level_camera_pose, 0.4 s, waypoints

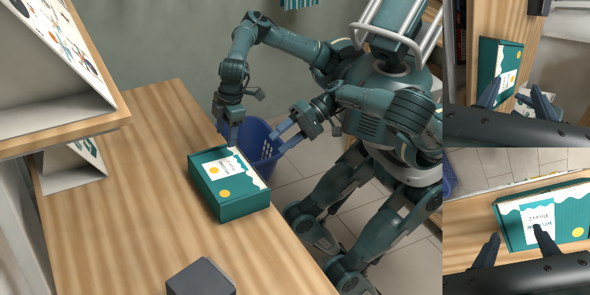R 0 842 1068, -10 99 -3, 43 1 -90, 60. L 142 815 1002, -79 49 -37, -46 -87 -18, 54. Base. Camera 1840, -1 64 77, 100 2 0
R500710517490599497543501410060 L536704501421549463454413482054 B500500500

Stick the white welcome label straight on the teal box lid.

R493705525490599497543501409060 L536702499421549463454413482060
